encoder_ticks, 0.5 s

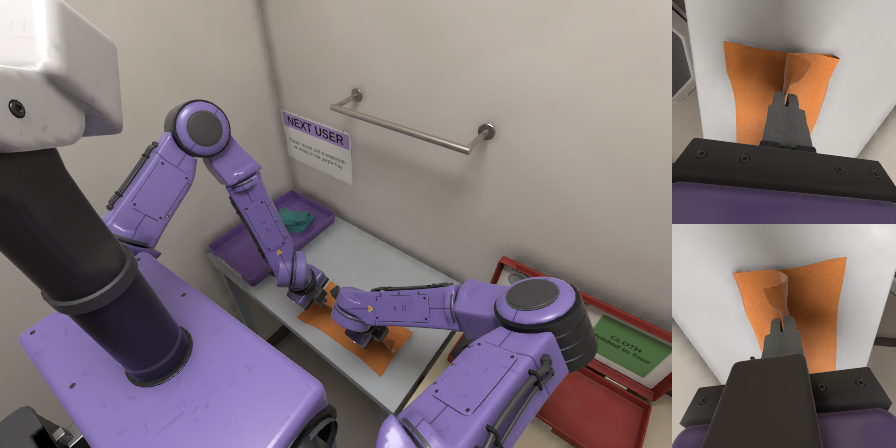R joints 100 20 53 118 38 74 3, 413 -50 864, 35 -2 -94, -93 5 -35, 3. L joints 126 4 24 126 -117 -34 48, 414 125 863, 34 -1 -94, 94 -6 34, 2. Torso joints 804. Base. Camera 34 -278 1638, 56 48 -68, 60 -80 -7
3183,2272,2652,3395,2485,2886,2079,3,3484,2097,2318,3482,715,1664,2594,2,804,0,0,2048

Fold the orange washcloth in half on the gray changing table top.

3126,2200,2589,3442,2308,2954,2242,13,3341,2138,2339,3545,547,1416,2840,17,803,0,0,2048
